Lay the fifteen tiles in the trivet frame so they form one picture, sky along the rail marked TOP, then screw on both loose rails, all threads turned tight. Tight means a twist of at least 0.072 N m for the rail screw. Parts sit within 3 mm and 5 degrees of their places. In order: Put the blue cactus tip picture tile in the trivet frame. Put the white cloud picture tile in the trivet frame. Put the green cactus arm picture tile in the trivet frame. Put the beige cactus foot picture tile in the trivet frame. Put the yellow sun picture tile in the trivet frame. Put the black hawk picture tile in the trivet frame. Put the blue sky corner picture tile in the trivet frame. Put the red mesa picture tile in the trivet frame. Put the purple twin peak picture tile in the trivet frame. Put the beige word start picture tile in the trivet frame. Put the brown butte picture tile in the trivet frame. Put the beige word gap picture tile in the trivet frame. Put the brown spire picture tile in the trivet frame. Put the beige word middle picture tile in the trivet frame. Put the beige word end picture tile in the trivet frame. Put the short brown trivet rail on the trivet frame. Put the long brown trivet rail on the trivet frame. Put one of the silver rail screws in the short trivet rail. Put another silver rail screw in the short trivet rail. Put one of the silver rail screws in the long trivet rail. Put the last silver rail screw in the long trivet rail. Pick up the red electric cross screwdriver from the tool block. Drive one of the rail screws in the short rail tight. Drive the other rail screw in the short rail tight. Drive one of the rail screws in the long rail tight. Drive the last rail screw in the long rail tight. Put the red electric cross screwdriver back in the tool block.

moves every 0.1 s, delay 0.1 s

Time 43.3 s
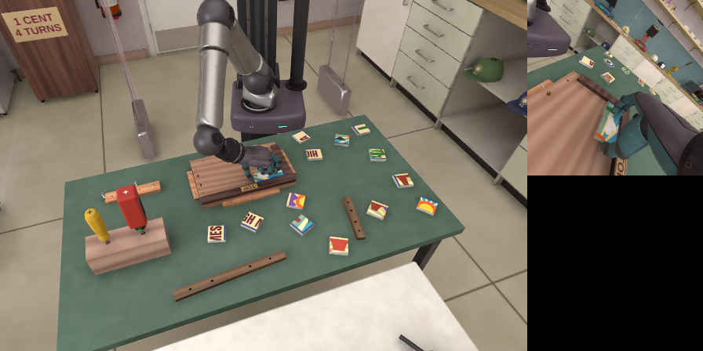C547 R498698438518598506593481532059t515510625i524583626m506584625r490540566l479539560e467605496

R506485503499501503500
R522481508498503506500
R544484515498505507500
R562490520498507506500
R574495524498508505500
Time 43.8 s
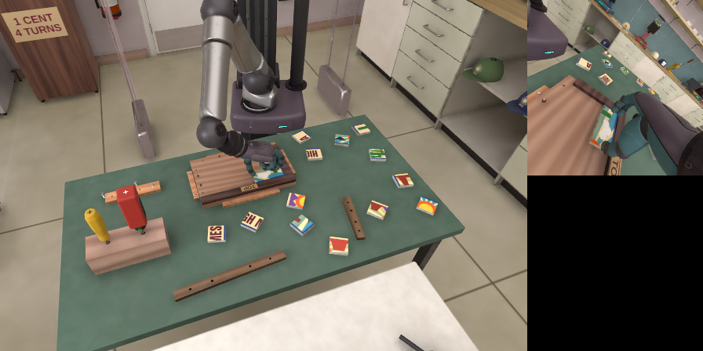C547 R502694439514599504594486530058t515511625i524583626m506584625r490540566l479539560e471601500

R580498526499509504500
R581499527499509503500
R582499528499509503500
R582499528499510503500
R582499528499510503500
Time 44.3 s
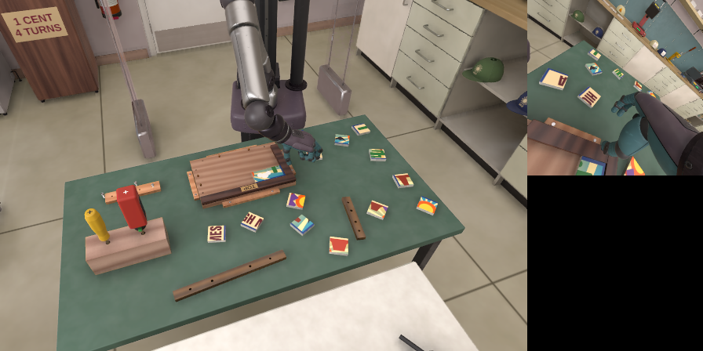C547 R534693449508600502598492518058t515511625i524583626m506584625r490540566l479539560e485595510

R582499528499510502500
R581499527499509502500
R582499528500509502500
R582499527500509502500
R581499527499509502500
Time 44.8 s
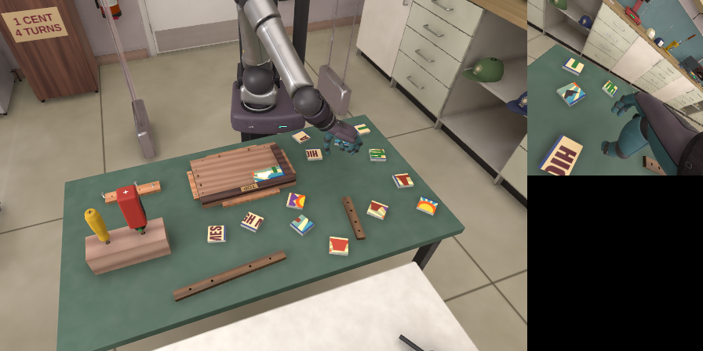C547 R565693459503600501600497506058t515511625i524583626m506584625r490540566l479539560e493594512

R578500526499509502500
R567504523499508502500
R553508518500506501500
R533511512500504500500
R517510506
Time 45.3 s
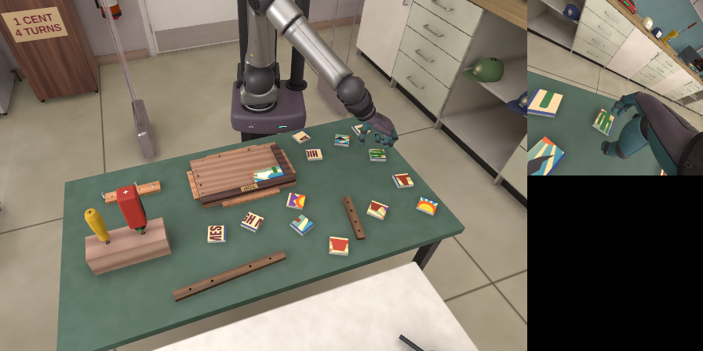C547 R590694466500600500600500496058t515511625i524583626m506584625r490540566l479539560e502595508

R506506503
hold
hold
hold
hold
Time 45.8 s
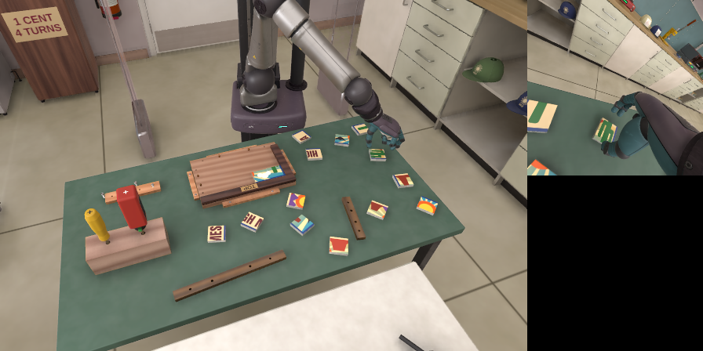C547 R595697468500600500600500494058t515511625i524583626m506584625r490540566l479539560e504596505

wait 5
R498499501
hold
hold
hold
R498504498
R497509496
R496516495
R496520495
R497519497
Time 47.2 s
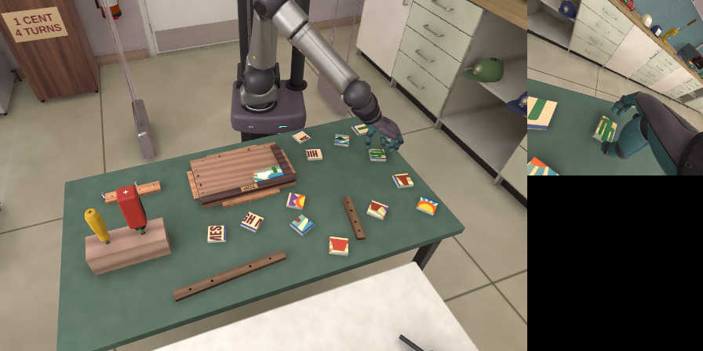C547 R594699467500600500600500494058t515511625i524583626m506584625r490540566l479539560e504597504

R498515499
R499509500
hold
hold
hold
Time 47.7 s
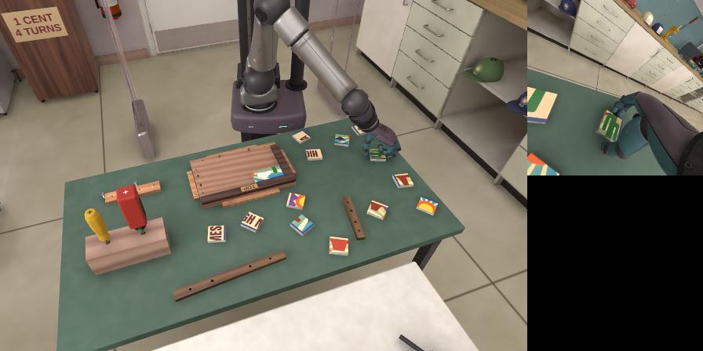C547 R593704466500600500600500494058t515511625i524583626m506583625r490540566l479539560e505599499

Rt500505500i500495500m500494500
Rt500502500i500499500m500499500
Rt500508499i500497499m500496499r500500498l500500499
Rt501514498i499494499m500494499r500500497l500500497
R499498501t501515498i499493499m500493499l501500497
R499488501t501513498i500493499m500493499r500500497
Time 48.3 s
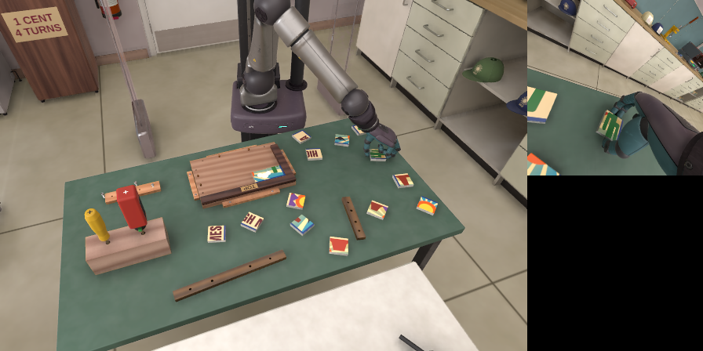C547 R593704466500600500600500494045t516518624i523578625m506578625r490540564l479539558e505599499

R498477501500502500500i500493500m500493499r500500497l501501497
R492467500500510500500t500512499i500492500m500492499
R484464500499520500500t500513498r500500497
R476472499500531500500r500500497l500500498
R471482499500537500500
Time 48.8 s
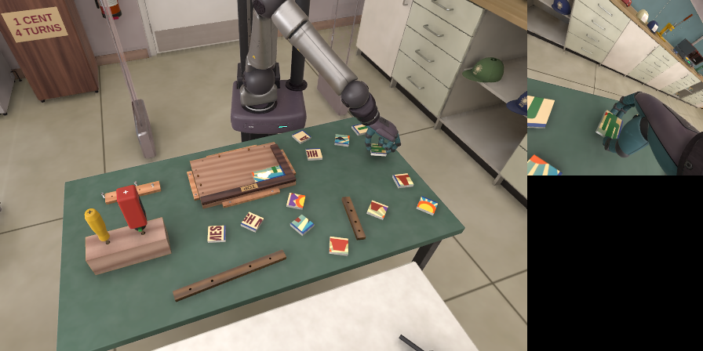C547 R592697465500600500599500487043t515518624i524577626m507577625r490540561l479540555e504596507

R470491498500539500500r500501497l500500498
R471496498500539500500
R472498498499538500500
R472498498500538500500t501514498r499501499l500501499
R472498498500538500500
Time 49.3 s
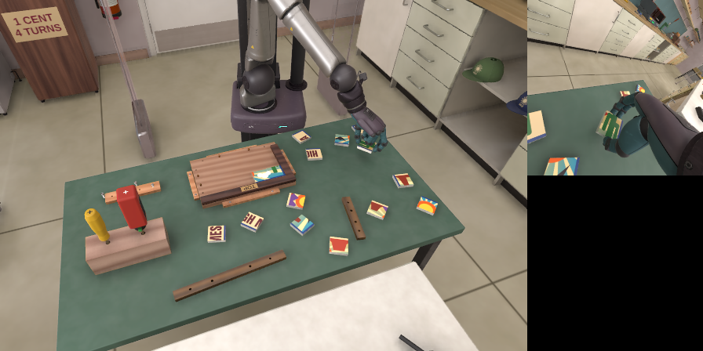C547 R580693465499600500578501438043t515518624i524577626m507577625r491541557l479540552e502591528

R471498498500539499500
R470498497499541500500r500502499l500501499
R469498496499543500500
R468498496499544500500
R467498495498545500500
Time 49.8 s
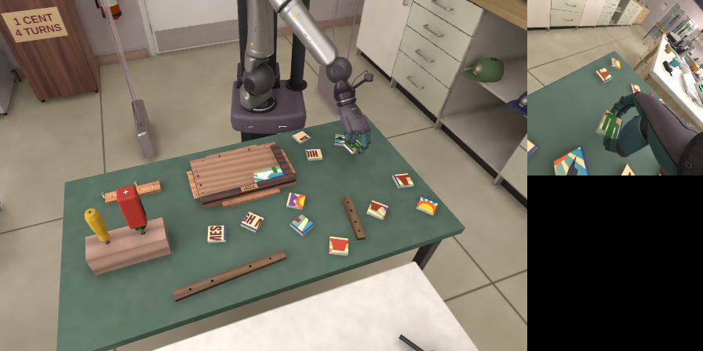C547 R569693464499600501537501407043t515518624i524577626m507577625r490543556l478542551e499590534

R467498496498545500500e505501503
R467499496499545500500
R467499497499544500500
R467499497500545500500
R466499498500544500500
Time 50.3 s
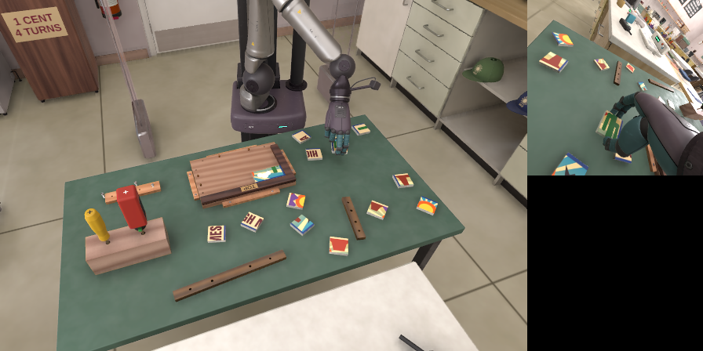C547 R557692463500600500480500402043t515518624i524577626m507577625r490543556l478542551e502590534

R467500498500544500500
R467499498500544500500
R467500498500544501500
R467499498500544501500
R467500498500544501500
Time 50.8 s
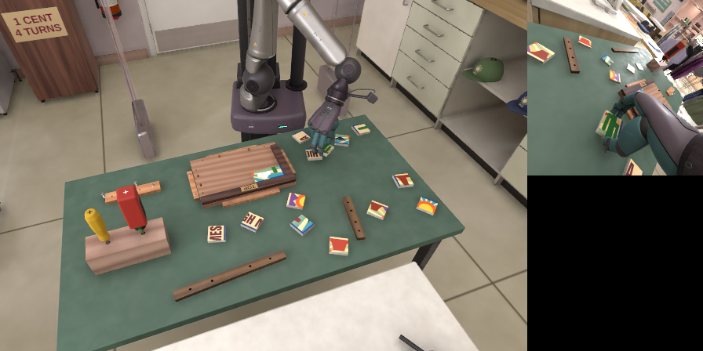C547 R545692462500600500429500429043t515518624i524577626m507577625r490543556l478542551e507591531

R467499498500544500500
R467500497500544500500t502514498
R466499497500544500500
R467500497500544500500
R467499498500544500500
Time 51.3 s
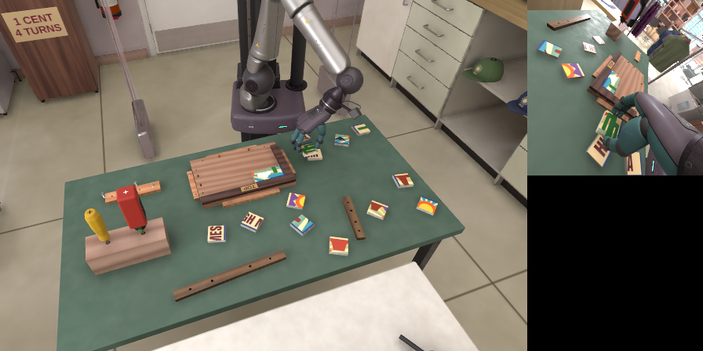C547 R532693460500600500402500480043t516518624i524577626m507577625r490543556l478542551e513593526

R467500498500544500500
R467499498500544500500
R466499498501544500500
R467499498500544500500
R467500498500544500500
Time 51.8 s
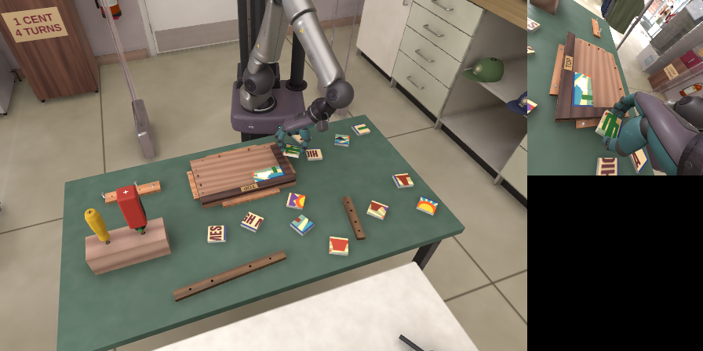C547 R520692459500600500407500537043t516518624i524577626m507577625r490543556l478542551e517595520

R467500497500544500500
R467500498500544500500
R467500497500543500500
R469503498500541500500
R472506498500537500500
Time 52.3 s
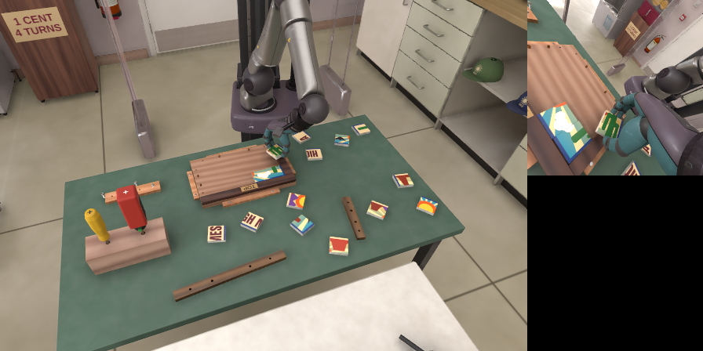C547 R508693458500600500443500582043t516518624i524577626m507577625r490543556l478542551e519597512

R480507499500526499500
R488507500
hold
hold
hold
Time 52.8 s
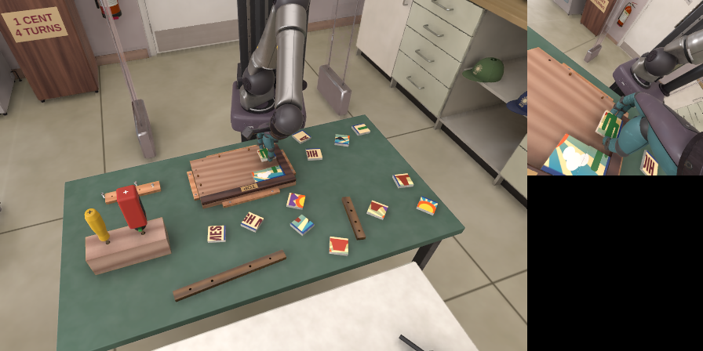C547 R502695458500600500468500595043t516518624i524577626m507577625r490543556l478542551e519599508

hold
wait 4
R500503501
R500507501
R501511501
R501513502
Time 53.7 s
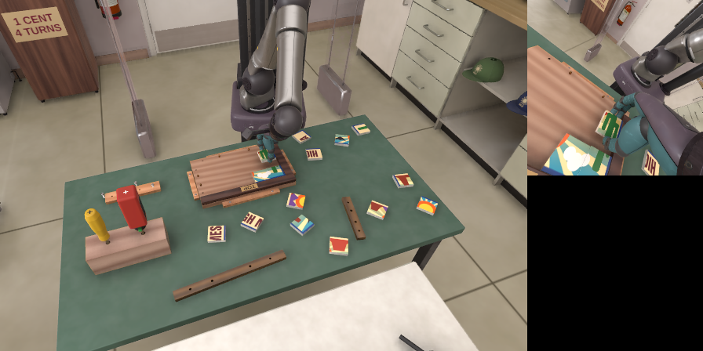C547 R502697458500600500468500595043t516518624i524577626m507577625r490543556l478542551e519599507

R502511502
R503508502
R503504502t500514497
hold
hold
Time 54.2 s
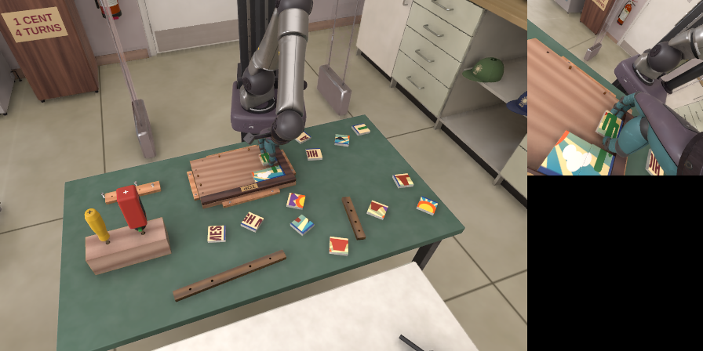C547 R503700458500600500468500595043t516519624i524577626m507577625r490543556l478542551e521600506

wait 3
R499500502t500507499i500497499m500496499
Rt501500500i500499500m500499500
R498499503497500499500t500498500i500502500m500502500
R498497502494500498500t500496500i500505500m500505500
R498496502490500497500t499493500i500508500m500508500r500499502l500499501
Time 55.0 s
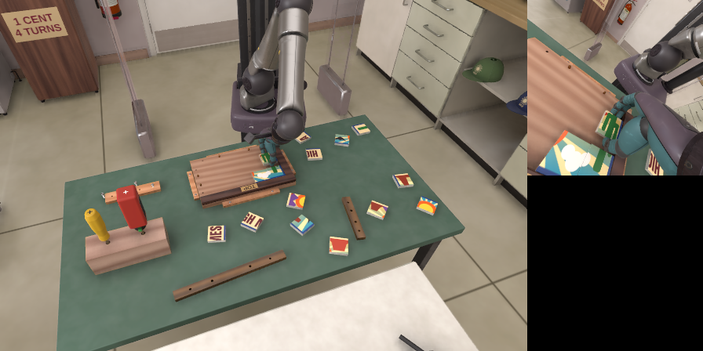C547 R503700458501600498468502595048t516516624i524578626m507579625r490543556l478542551e520599507

R499495502487500496500r500497503l501498505
R500495499487500496500t500496500i500503500m500502500r500498506l500499504
R501495495489500496500t500499500i500499500r500499504l501498504
R503497490l500499504
R504498487r500500502l501499504
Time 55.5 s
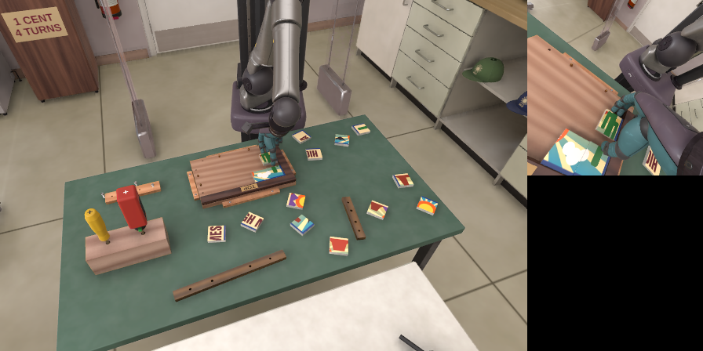C547 R504699457505599484468517593059t515510624i524584626m507584625r490540561l478539555e516596514

R505499487r500500502
R504500488r500500502
R503499491r500500502l500500501
R501499494r500500502
Rr500500502
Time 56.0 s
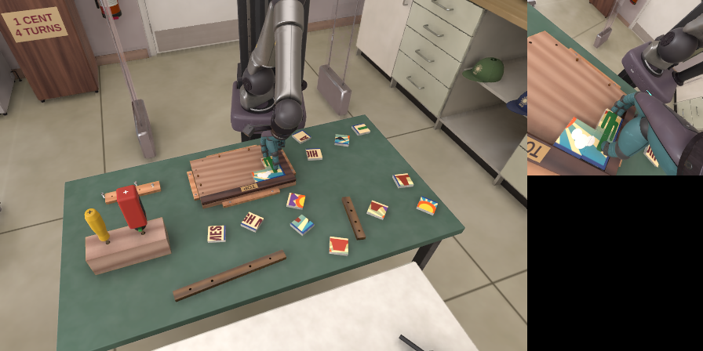C547 R506698452506598483468518593059t515510624i524584626m507584625r490540564l479539559e517597511

R499500500
R498500504m499499500
R497499508
R497495509
R498490509500499500500
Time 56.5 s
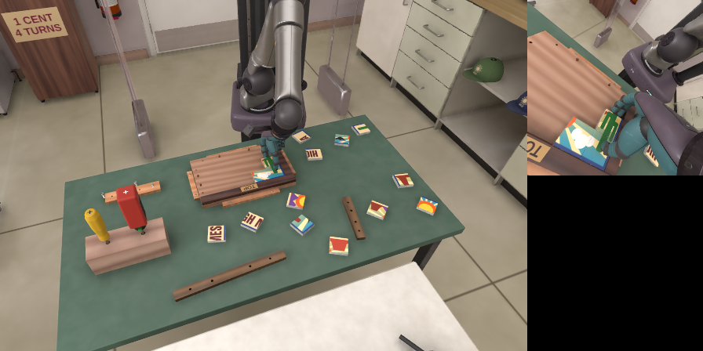C547 R505698453506598483468518593058t515510624i524583626m506583625r490540566l479539559e516596512

R505485510503492501500
R514482512505483502500
R525485515506472503500
R532490518504463503500
R536495521503458502500
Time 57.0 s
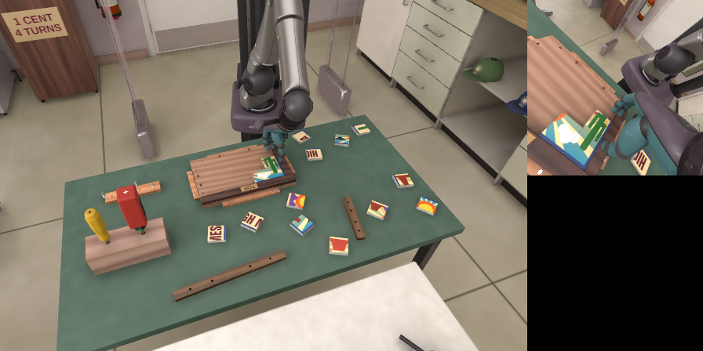C547 R511693458507599489447513584058t515510624i524583626m506583625r490540566l479539559e515595517

R537498522502456502500
R538499522502456502500
R538499522501456502500
R539499523501456502500
R539499523501456501500
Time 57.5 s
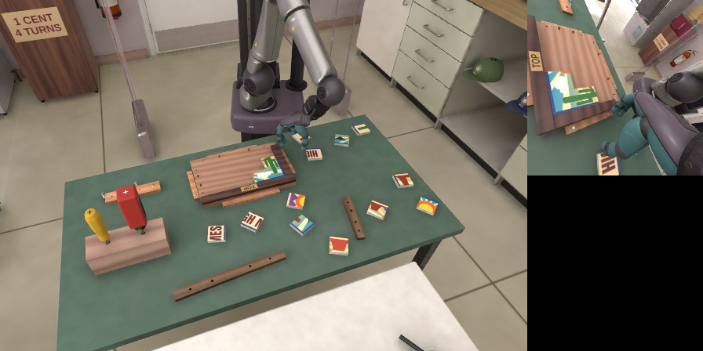C547 R526693466508600496409509541058t515510624i524583626m506583625r490540566l479539559e512593525

R539499523500456501500
R539500523500456501500
R539500522500456502500
R539500522500456502500
R539499522500455502500
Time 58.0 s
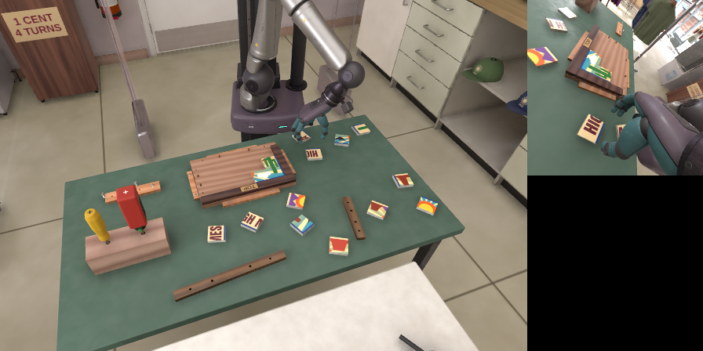C547 R541693474507600501401507485058t515510624i524583626m506583625r490540566l479539559e509592530

R539499523499455501500
R539499523499455501500
R539499523499456501500
R539499523499456501500
R539500523499456501500
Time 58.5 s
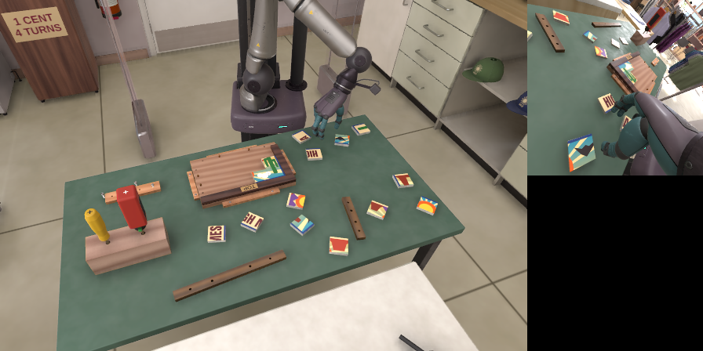C547 R556692483503600503426505432058t515510624i524583626m506583625r490540566l479539559e506591533

R539500523498456501500
R539500523498456501500
R540499523498456500500
R539499523498456500500
R539500523498456500500
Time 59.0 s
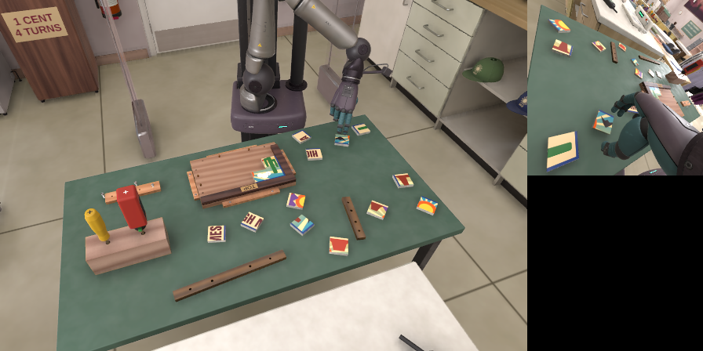C547 R572693491500600502476502403058t515510624i524583626m506583625r490540566l479539559e504591535

R538501523498456500500
R536505522498458500500
R531509520499463499500
R522508514499474499500
hold
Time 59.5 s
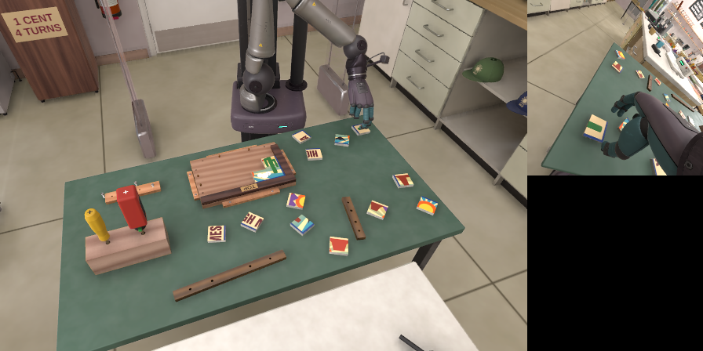C547 R584694498499600500524500403058t515510624i524583626m506583625r490540566l479539559e503591535

R504502503
hold
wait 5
R500500499
hold
hold
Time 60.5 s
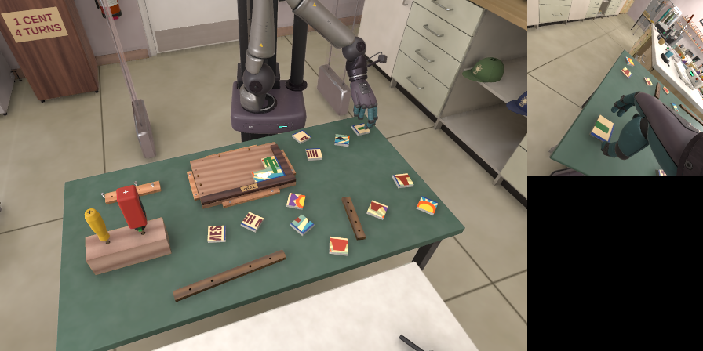C547 R586695499500600500532500405058t515510624i524583626m506583625r490540566l479539559e504591535

hold
hold
R499502500
R499504500
hold
hold
